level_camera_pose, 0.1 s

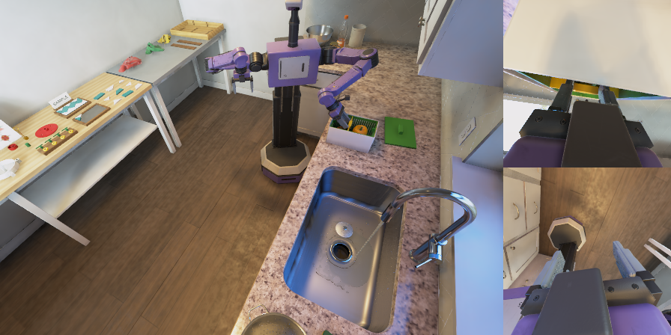R -107 785 1281, 0 100 0, -100 0 -4, 94. L 489 915 1073, 64 70 -32, 44 1 90, 49. Base. Camera 1945, -6 76 64, 100 7 0
R473696570500600500400500496094 L622729518564570468544501590049 B500500500

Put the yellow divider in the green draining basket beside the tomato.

L622729518563571468544501590039
